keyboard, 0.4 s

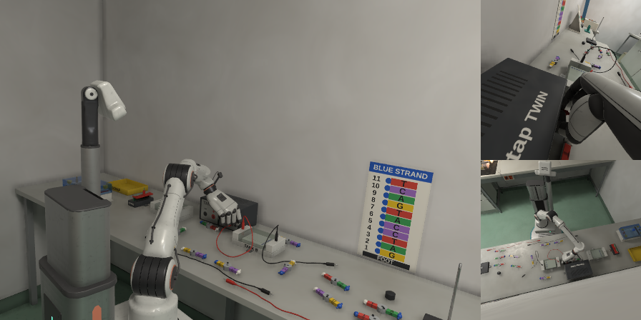R 3 687 1692, 19 95 24, 76 1 -65, 0, tips 22 54 154, 26 79 157, 10 64 89, -15 61 79, -31 59 72. Base. Camera 720, 1 21 98, 100 -7 0

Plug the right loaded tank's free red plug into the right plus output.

> d2 r1 w3 e1 thumb -1 1 0
